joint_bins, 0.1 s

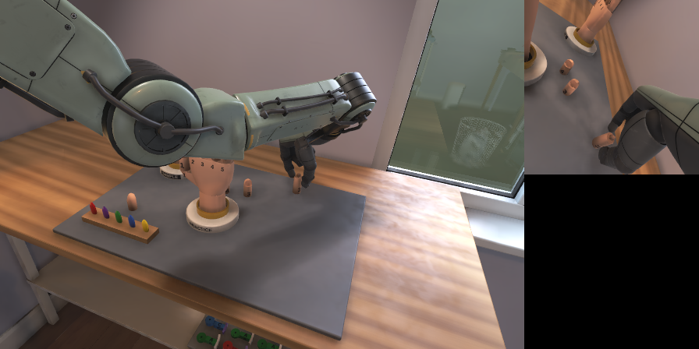R joints 31 38 53 37 -82 -93, 697 -232 816, 14 -9 -99, 56 83 0, 16, tips 19 31 148, 20 81 150, 8 52 89, -13 49 80. Torso joints 656. Base. Camera 63 -391 1206, 79 32 -52, 40 -91 6

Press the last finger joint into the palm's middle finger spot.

128 128 128 128 128 128 36 128 128 128 128 128 128 128 128 128 128 128 128 128 128 128 128
